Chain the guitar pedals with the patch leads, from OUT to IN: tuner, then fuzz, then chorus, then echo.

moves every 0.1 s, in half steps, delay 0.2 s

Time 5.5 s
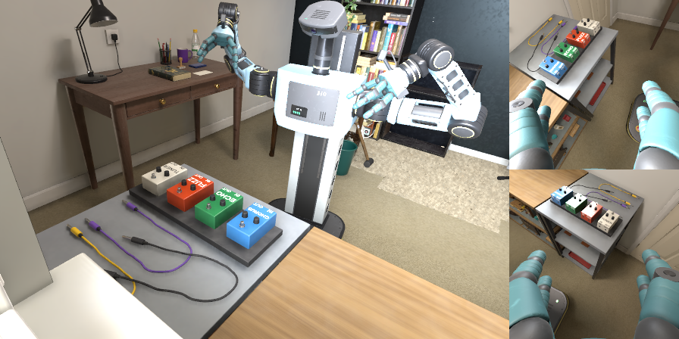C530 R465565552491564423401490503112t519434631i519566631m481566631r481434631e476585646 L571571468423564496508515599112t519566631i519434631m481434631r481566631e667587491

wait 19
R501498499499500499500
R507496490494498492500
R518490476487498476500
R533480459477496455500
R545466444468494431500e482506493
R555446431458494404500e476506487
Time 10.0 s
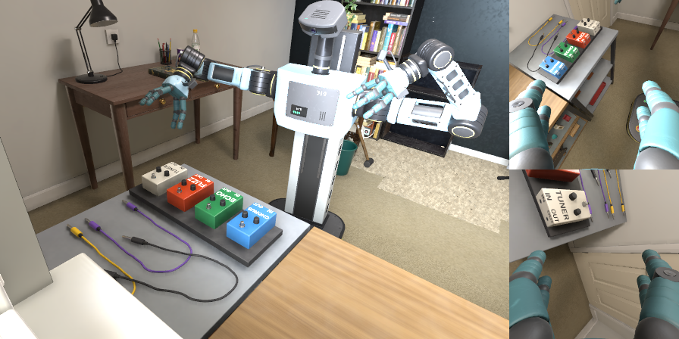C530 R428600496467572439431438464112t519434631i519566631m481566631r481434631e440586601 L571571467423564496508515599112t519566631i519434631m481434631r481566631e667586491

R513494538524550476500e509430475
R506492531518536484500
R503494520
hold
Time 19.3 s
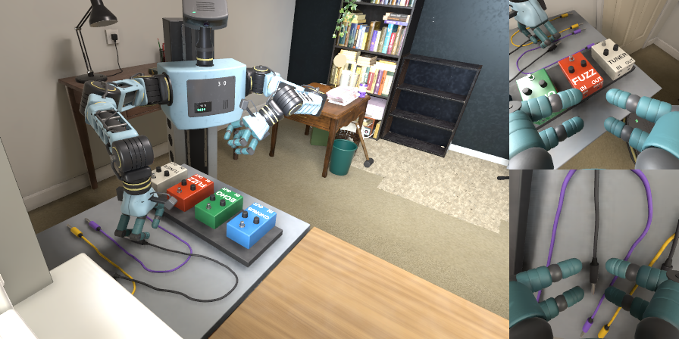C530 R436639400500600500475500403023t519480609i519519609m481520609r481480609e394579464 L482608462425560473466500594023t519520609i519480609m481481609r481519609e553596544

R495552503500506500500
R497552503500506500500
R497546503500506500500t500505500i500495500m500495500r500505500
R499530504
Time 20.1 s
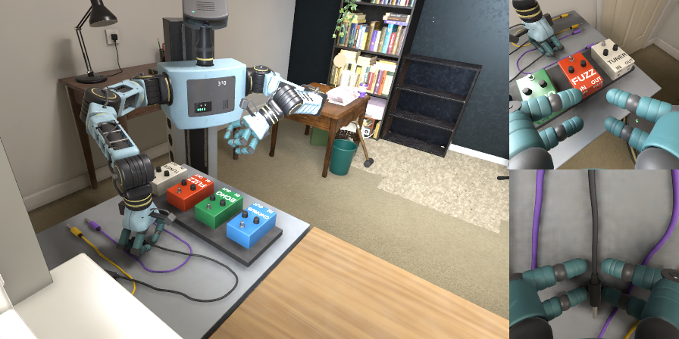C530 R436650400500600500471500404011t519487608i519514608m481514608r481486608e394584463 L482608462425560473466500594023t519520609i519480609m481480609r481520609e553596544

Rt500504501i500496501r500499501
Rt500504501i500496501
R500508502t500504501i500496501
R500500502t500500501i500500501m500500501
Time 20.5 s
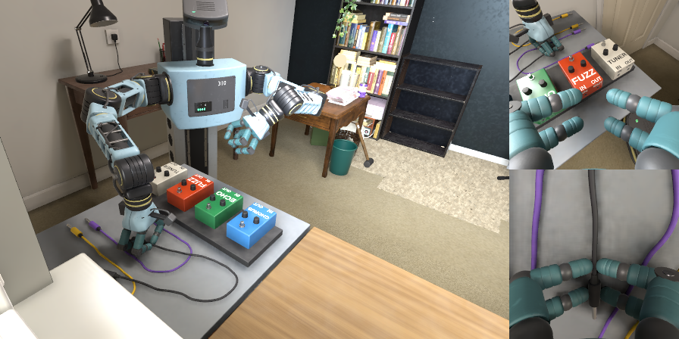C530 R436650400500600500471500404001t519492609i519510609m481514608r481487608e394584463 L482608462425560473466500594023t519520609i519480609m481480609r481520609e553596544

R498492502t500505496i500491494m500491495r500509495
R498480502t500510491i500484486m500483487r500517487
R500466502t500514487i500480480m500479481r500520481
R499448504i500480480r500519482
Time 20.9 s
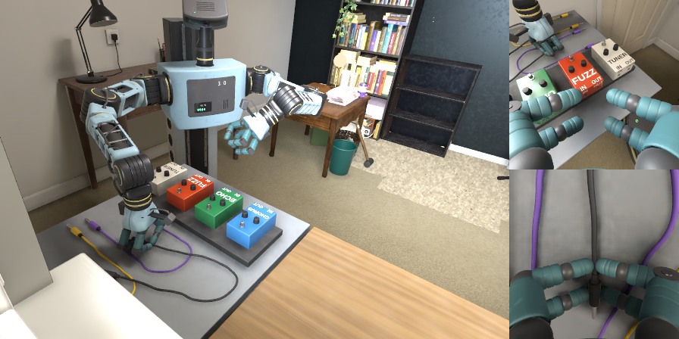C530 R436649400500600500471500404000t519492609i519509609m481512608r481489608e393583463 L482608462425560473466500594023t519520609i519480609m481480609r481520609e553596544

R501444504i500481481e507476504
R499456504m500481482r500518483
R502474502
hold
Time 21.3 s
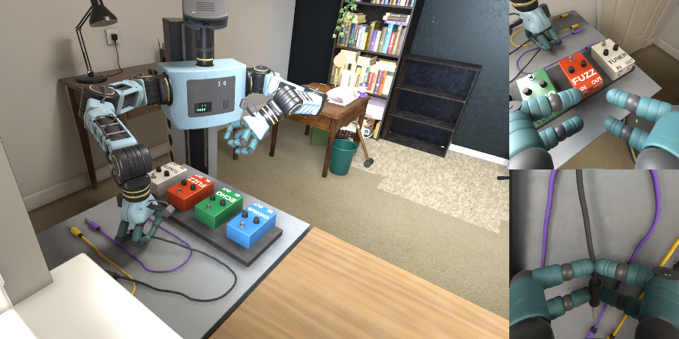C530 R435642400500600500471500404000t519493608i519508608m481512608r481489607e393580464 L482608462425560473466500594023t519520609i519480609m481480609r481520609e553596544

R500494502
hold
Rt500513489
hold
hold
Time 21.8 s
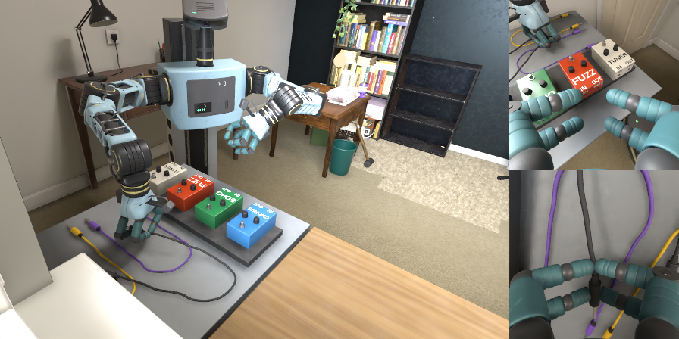C530 R435640400500600500471500404000t519493608i519508608m481512608r481489607e394579464 L482608462425560473466500594023t519520609i519480609m481480609r481520609e553596544

R501498504
R503498505
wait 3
R501464513496494499500
R504430528490488498500
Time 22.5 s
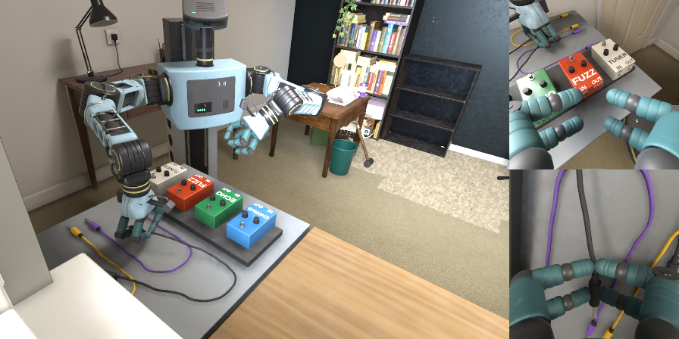C530 R436640400500600500471500404000t519493608i519508608m481512608r481489607e394579464 L482608462425560473466500594023t519520609i519480609m481480609r481520609e553596544

R509392551477476495500
R514372575461468491500
R516366594447460490500e379460557
R520370609439456490500
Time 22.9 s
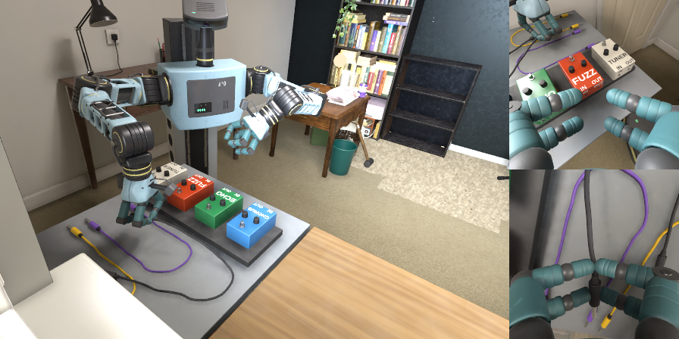C530 R437628405502599490480491402000t519493608i519508608m481512608r481489607e384574468 L482608462424560473466500594023t519520609i519480609m481480609r481520609e553596544

R524386628442452493500
R529406644448450494500
R532430657465446500500
R532450665480444506500
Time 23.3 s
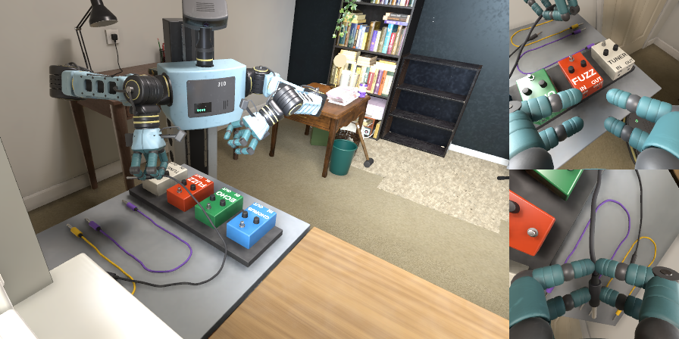C530 R440609422513591461503461408000t519493607i519508608m481512608r481489607e366572477 L482608462424560473466500594023t519520609i519480609m481480609r481520609e553596544

R534472670492442510500
R535490672501442515500r500519483e491484512
R534508668512444519500i500482483
R533520661525446524500
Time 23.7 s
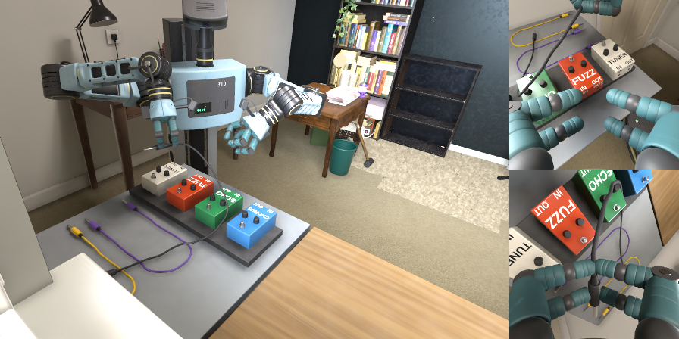C530 R446603448522588458530453417000t519495607i519507607m481512608r481489607e360572481 L482608462424560473466500594023t519520609i519480609m481480609r481520609e553596544

R531536646540450534500
R527554633548452540500 L498502500
R526580623548454542500e579464467 L480506489
R524604614543454538500e584476464 L458512476
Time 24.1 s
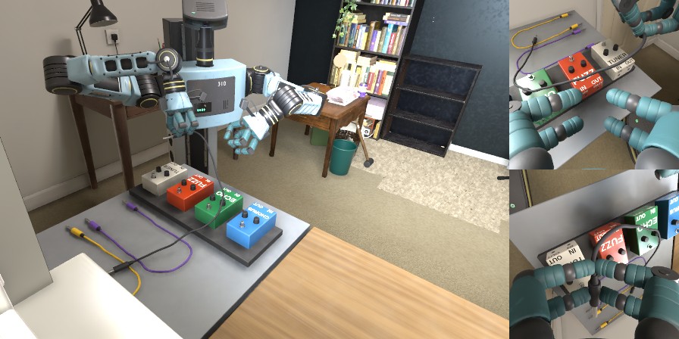C530 R451607471517596477558472424000t519495607i519507607m481512608r481489607e366566479 L482608462425560473466500594023t519520609i519480609m481480609r481520609e553596544

R518626602530456529500 L427520459
R511638587518460520500 L406528446
R499634559510470510500 L391534438
R490616528 L391540438
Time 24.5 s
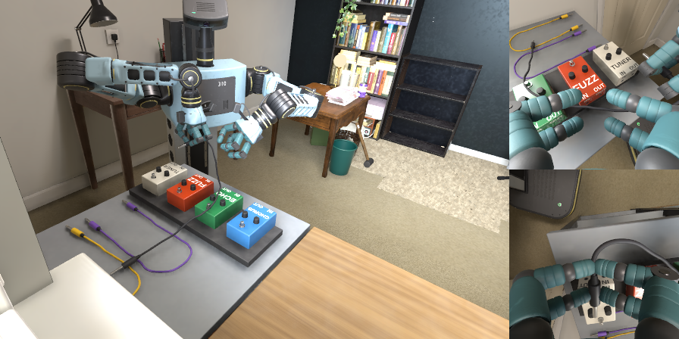C530 R454625487501600497577497437000t519495607i519507607m481512608r481489607e378564473 L473611457424560474467500594023t519520609i519480609m481480609r481520609e547597538

R487578511504490501500 L411548451
R491542504 L438550466
L467538482
R502504502
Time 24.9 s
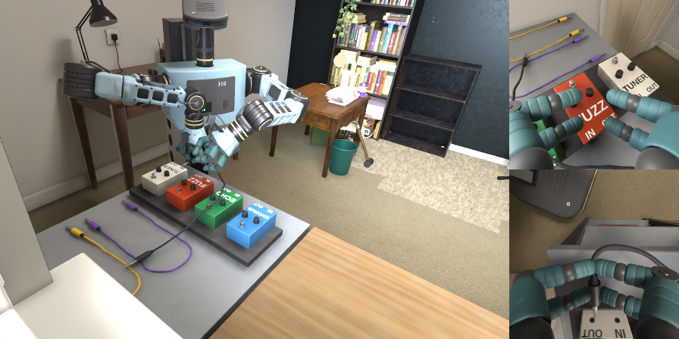C530 R452640491500600499582500443000t519495607i519507607m481512608r481489607e381569470 L458618448424560474467499594023t519520609i519480609m481480609r481520609e534598530

L496508499
hold
hold
hold
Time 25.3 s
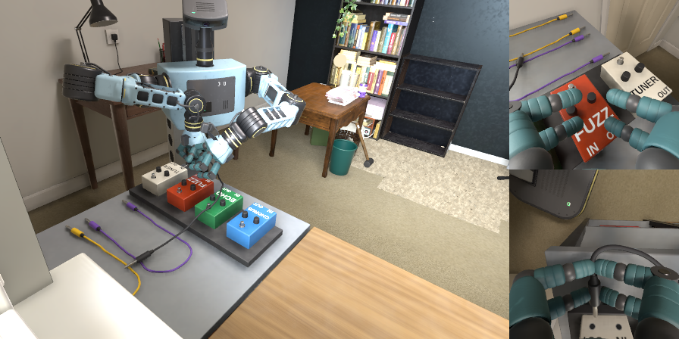C530 R452641491500600499583500444000t519495607i519506607m481512608r481489607e381569470 L456621447425560473466500594023t519520609i519480609m481480609r481520609e532599529

R493498494498506502500 L501510504
R487498487498510502500e486498507 L499522506
R482498480498510502500 L499532506
R482498480498506502500 L499536504
R482500478 L501538504
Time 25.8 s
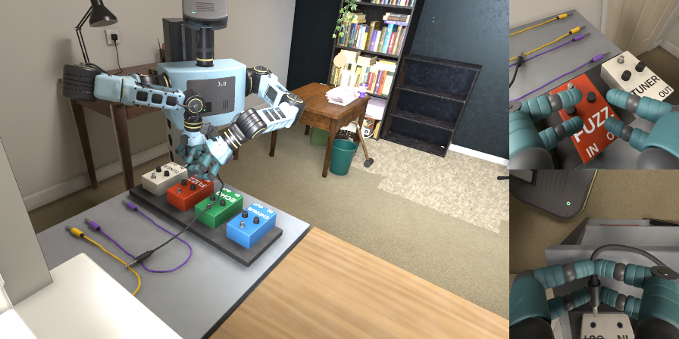C530 R451641489499600499581500441000t519495607i519506607m481512608r481489607e379569471 L456623447425560473466500594023t519520609i519480609m481480609r481520609e532601530

R481502475 L502536502
R478502470 L501526504
R475502468 L502524502
R472502461m500480482
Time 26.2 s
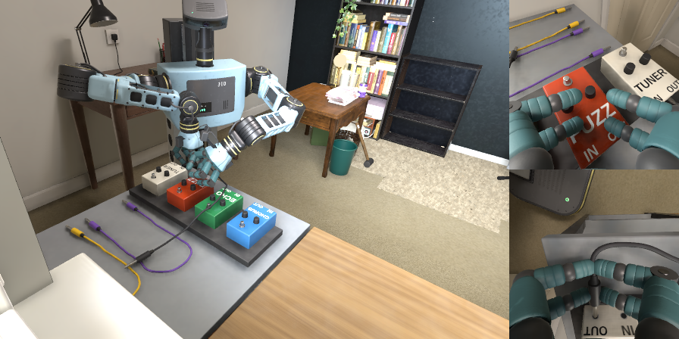C530 R448641486499600498580500440000t519495607i519506606m481512608r481489607e375571472 L456627447424559473466500594023t519520609i519480609m481480609r481519608e532603530

R469504456 Lr500502502
R473504463 Lm500502501
Lr500503503
Lm500502502
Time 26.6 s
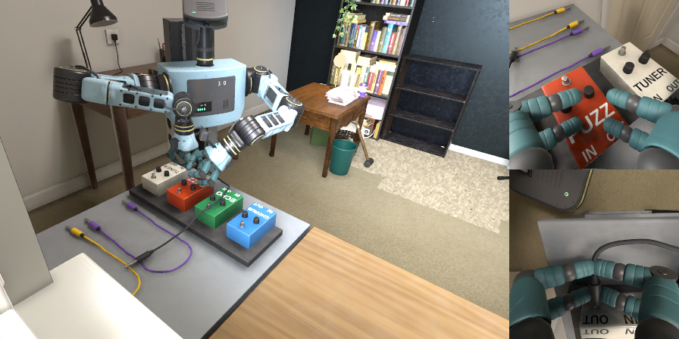C530 R444641481498600498580500440000t519495607i519505606m481512608r481489607e370574474 L456627447425560472467501594023t519520609i519480609m481479608r481518607e531603530

Lm500502502
Lr500504504
hold
R493502486 L498522498r500505504
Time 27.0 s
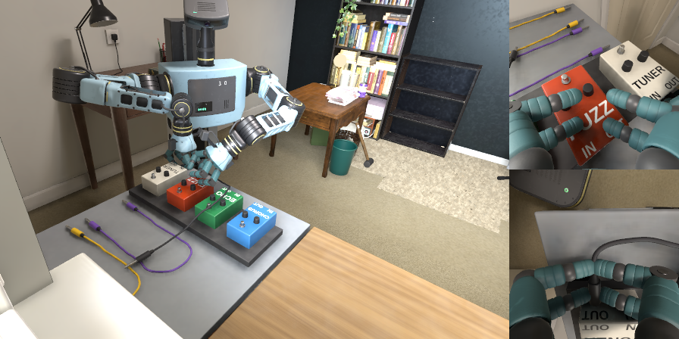C530 R444641480498600497580500440000t519495607i519505606m481512608r481489607e370574474 L456627448425560472466502594023t519520609i519480609m481480609r481518608e531603530

R495502493 L498520498
R502500500 L498518498m500501502r500505504
R503498503 L498512498
R505498505 L498504500r500505505
Lm500499502r500505505
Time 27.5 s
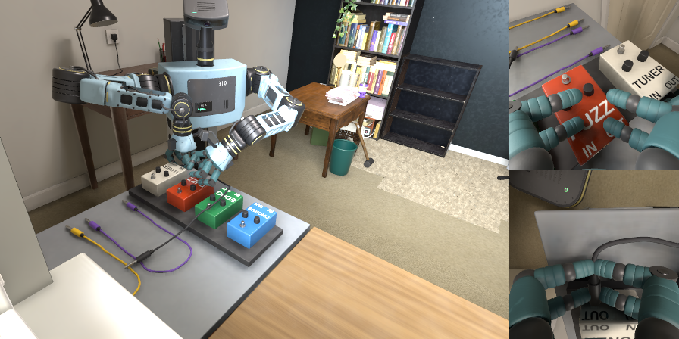C530 R444641480497600497580500440000t519495607i519505606m481512608r481489607e371573473 L456627447425560473467501594023t519520609i519480609m481481609r481519608e532602530

L496502501
Lm500498502
L496504501
Lm500498502
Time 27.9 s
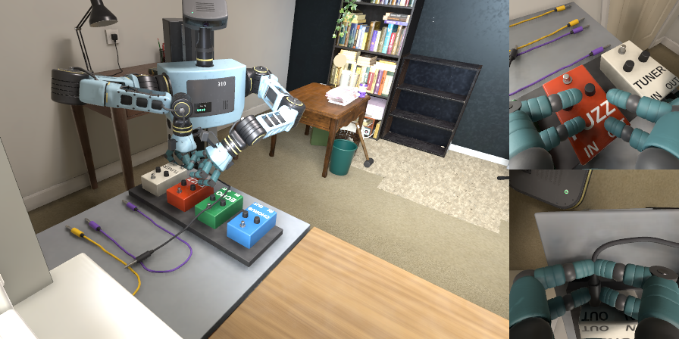C530 R444641480498600498580500440000t519495607i519505606m481512608r481489607e370573473 L456627447425560473466500594023t519520609i519480609m481482609r481520609e532602530

Lm500497501
Rt500511491i500484485 L497500503e502494500
R502498502t500506494i500490490m500486488r500513489 L498480502
R502498500t500494500i500503499m500497497r500502497 L500454502
Rt500486502i500513502m500507501r500492501 L500424502m500499500r500502502
R502492502t500486502i500514502m500508501r500492501 L501412504m500501499r500498498
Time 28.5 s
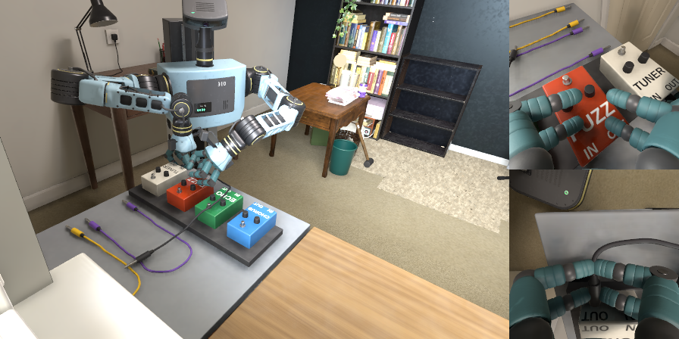C530 R444641480498600498580500440000t519494607i519506607m481512608r481489607e370573473 L456626447425560473466500594023t519520609i519480609m481480610r481522612e532600530

R501470504t500489502i500512502m500508501r500492501 L499428504r500497497
R503442507t500496501i500505501m500504501r500496501 Lr500497497
R503404507t500500501m500501500e495466515
R503376505t500501500r500500501e498458518
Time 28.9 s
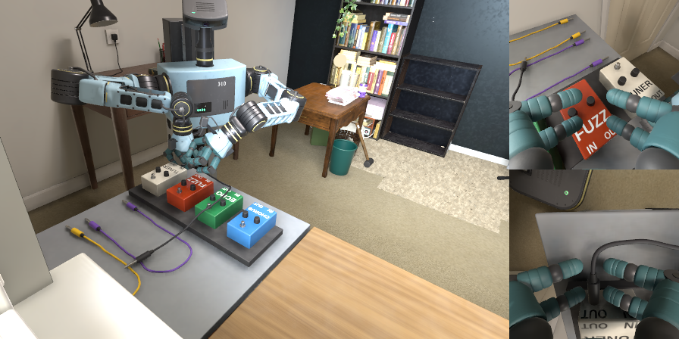C530 R445638480499600498580500440024t519479609i519520609m481520609r481480609e370572474 L456614447425560473466500594023t519520609i519480609m481480610r481521610e532595529

R501366504t500501500r500501500e499454520
R501376504
R501412504
R501450504
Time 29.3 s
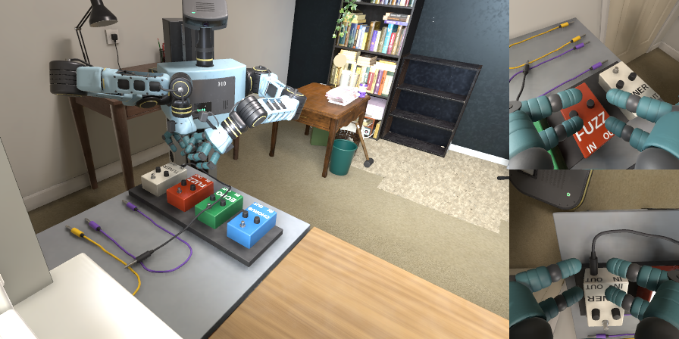C530 R445620481499600498580499440024t519480609i519520609m481520609r481480609e369566477 L456613447425560473466500594023t519520609i519480609m481480609r481520609e532594529

hold
hold
hold
hold
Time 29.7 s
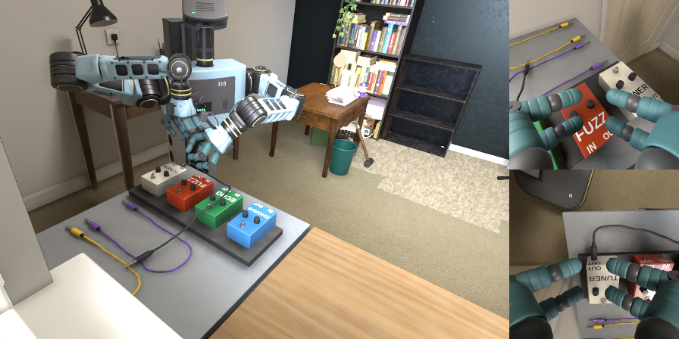C530 R445612481499600498580500440024t519480609i519520609m481520609r481480609e370564478 L456613447425560473466500594023t519520609i519480609m481480609r481520609e532594529

hold
hold
L502498502
R500500500 L503498503
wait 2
R502500502
hold
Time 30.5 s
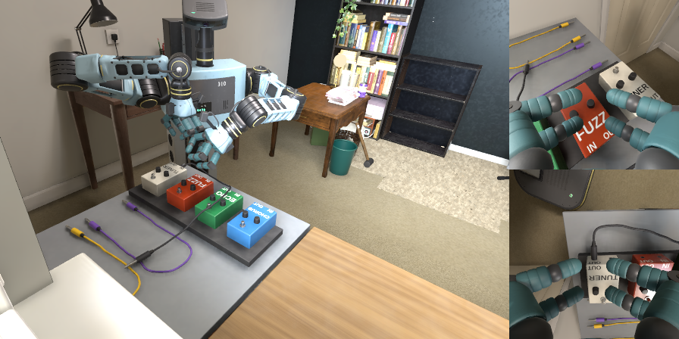C530 R445612481498600498580500440024t519480609i519520609m481520609r481480609e370564478 L456613447425560473466500594023t519520609i519480609m481480609r481520609e532594529

hold
B503503500
B512511500
B523522500
B533531500
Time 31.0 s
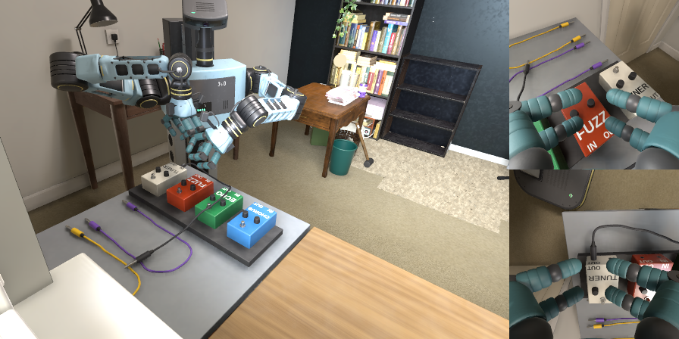C530 R448612480499600498580499440024t519480609i519520609m481520609r481480609e373564477 L459613446425560473466500594023t519520609i519480609m481480609r481520609e534594528

B539536500
B539536500
B533531500
B523522500
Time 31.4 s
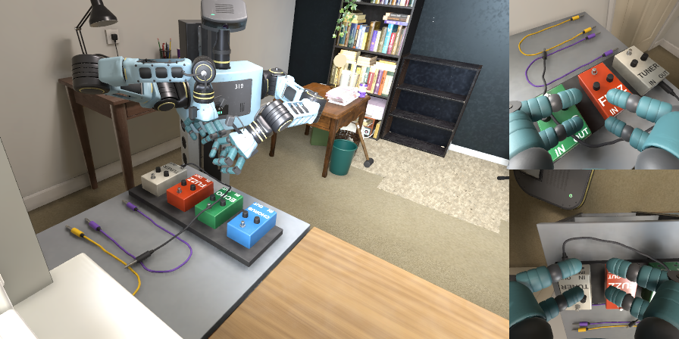C530 R468612474498600498580500440024t519480609i519520609m481520609r481480609e392564471 L479613441424560473466500594023t519520609i519480609m481480609r481520609e554595523

B511510500
hold
hold
hold
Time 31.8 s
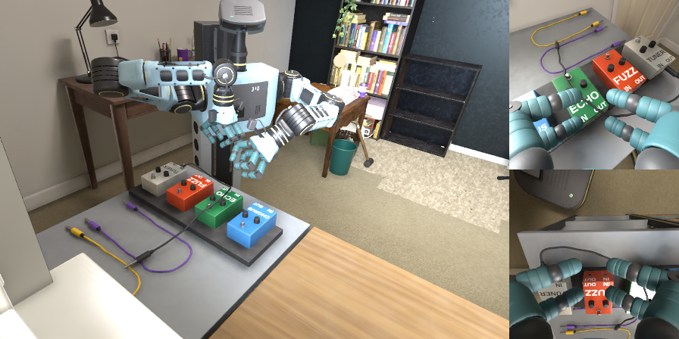C530 R476612472498600498580500440024t519480609i519520609m481520609r481480609e400564469 L487613439424560473466500594023t519520609i519480609m481480609r481520609e562594521

hold
hold
hold
hold
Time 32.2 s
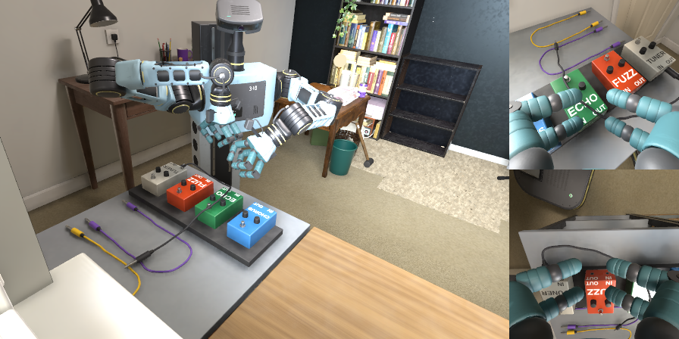C530 R475612472498600498580500440024t519480609i519520609m481520609r481480609e400564469 L486613438424560473466500594023t519520609i519480609m481480609r481520609e562594521

L516502483500488498500
R498498498 L534506460503474495500
R492496474498502498500 L551510436503454495500
R480492444495504493500 L561514421501438494500
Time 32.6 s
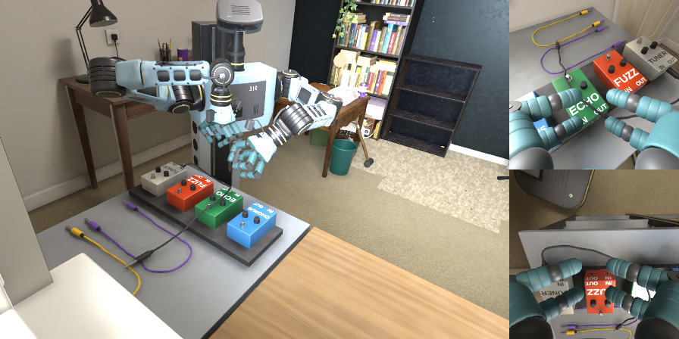C530 R475612472498600498580500440024t519480609i519520609m481520609r481480609e400564469 L488613436426561470462500592023t519520609i519480609m481480609r481520609e562594521

R465488410483506484500 L566516415498428498500
R454486387466506478500 L569518413496426501500
R449488380450508474500 L562524424493436503500
R450492378438510476500 L551528440493452505500
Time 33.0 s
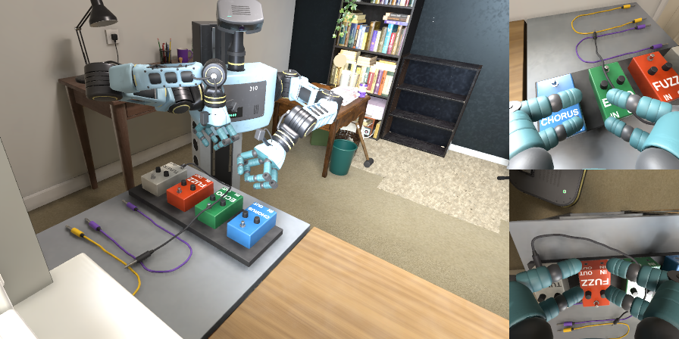C530 R471611460505600492578491438024t519480609i519520609m481520609r481480609e393570471 L498616423442562448433500574023t519520609i519480609m481480609r481520609e562591521

R449494374440512482500 L533524462495470503500
R446496365449514491500
R444500356464516498500
R444506350479516503500
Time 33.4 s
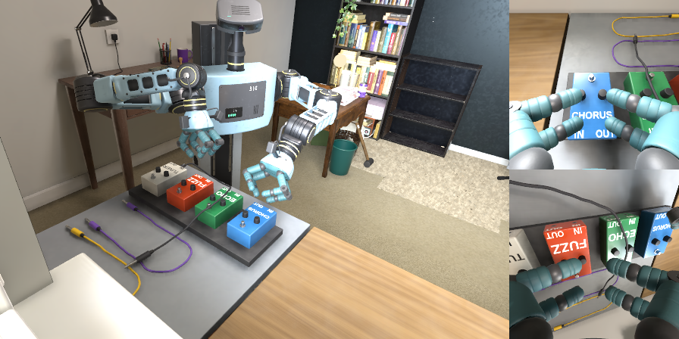C530 R463610440515592463572464441024t519480609i519520609m481520609r481480609e383581476 L504620414453560435419500559023t519520609i519480609m481480609r481520609e561591520

R444518350502514502500e513494489
R446530350522512501500
R449546363544510496500
R454558377558506490500
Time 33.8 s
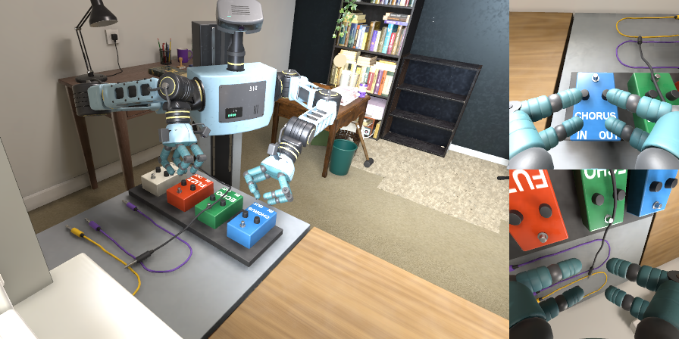C530 R455612416511591460568463436024t519480609i519520609m481520609r481480609e384582475 L505620414454560435419500558023t519520609i519480609m481480609r481520609e561591520

R461576393565504486500
R464586406564502482500
R471588420547502484500
R478578436529502488500
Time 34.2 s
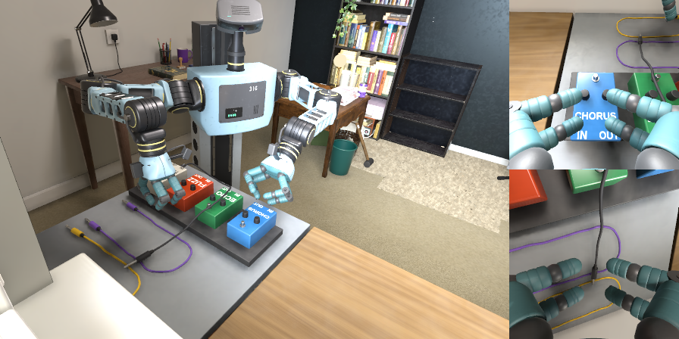C530 R448623399516598492565484425024t519480609i519520609m481520609r481480609e396577466 L505620414454560435419500558023t519520609i519480609m481480609r481520609e561591520

R486554460512502492500
R494528480
hold
hold
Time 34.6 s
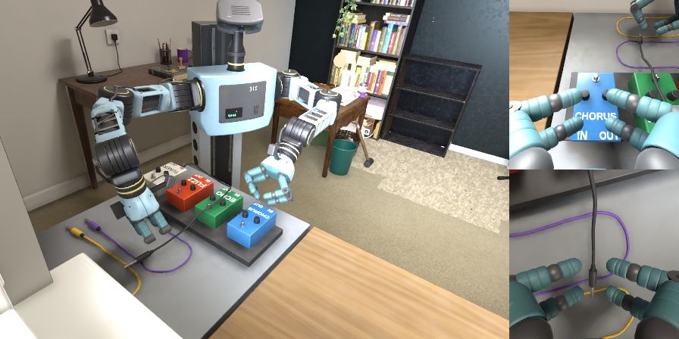C530 R445634391521598505563490423024t519480609i519520609m481520609r481480609e406580460 L505620414454560435419500558023t519520609i519480609m481480609r481520609e561591520

hold
hold
R502516502
R502532500500502500500
R500550500
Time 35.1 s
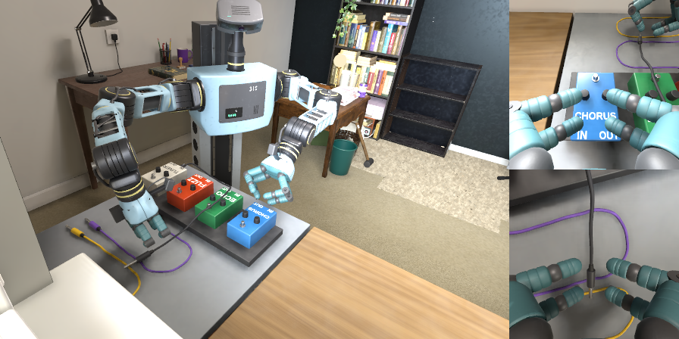C530 R445634390522598505563490423024t519480609i519520609m481520609r481480609e406581460 L505620414454560435419500558023t519520609i519480609m481480609r481520609e561591520

R500556500500504502500e508514494
R500556502
R502548502t500505500i500495500m500495500r500505500
R501532504
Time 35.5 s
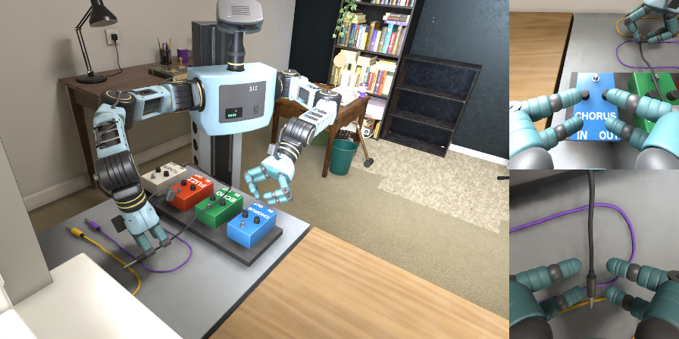C530 R445643390521598504562490422024t519480609i519520609m481520609r481480609e407583460 L505620414454560435419500558023t519520609i519480609m481480609r481520609e561591520

Rt500505500i500495500m500495500r500505500
Rt500505500i500495500m500495500r500505500
R500500502t500505500i500495500m500495500r500505500
R500500502t500505500i500495500m500499500r500501500
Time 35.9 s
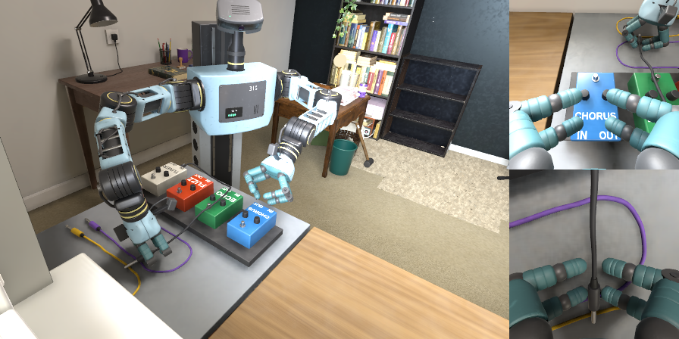C530 R445647390521598504562490422012t519486609i519514609m481514609r481486609e407584459 L505620414454560435419500558023t519520609i519480609m481480609r481520609e561591520

R502502502t500505500i500495500m500501500r500499500
R502500502t500505500i500495500
R501496504t500505500i500495500
R499488504t500506499i500495499
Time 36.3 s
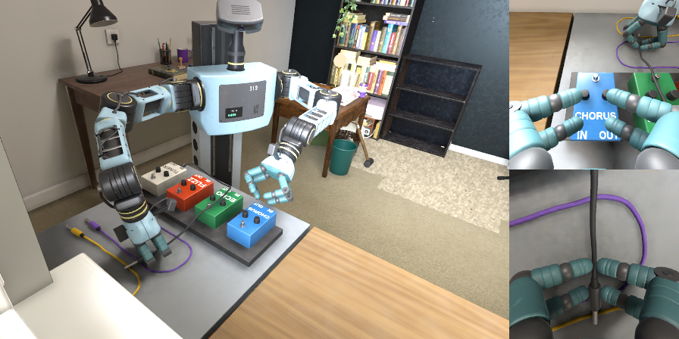C530 R445647390521598504562490422001t519492610i519509610m481515610r481486610e407584459 L505620414454560435419500558023t519520609i519480609m481480609r481520609e561591520

R499480504t500504496i500494495m500494496r500506496
R500470502t500510490i500485487m500485489r500515489
R502460502t500514485i500479479m500479482r500521482
R502450502t500515485i500478478m500479481r500520482
